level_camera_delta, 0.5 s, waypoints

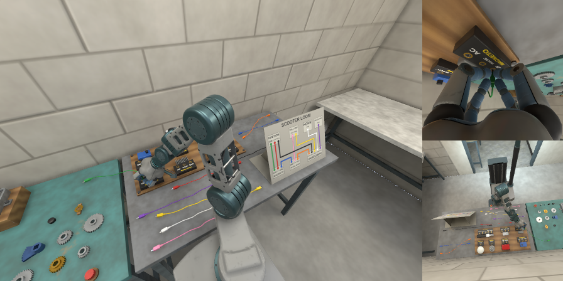R -322 639 437, -60 80 11, -68 -42 -60, 17, tips 0 -16 156, 15 0 156, 0 19 157, -19 0 157. Base. Head -28 42. Camera 1555, 0 67 74, 100 0 0

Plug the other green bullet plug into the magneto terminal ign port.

R503501499500500500485t500499501i501500501m500496498r504500498 B500500500
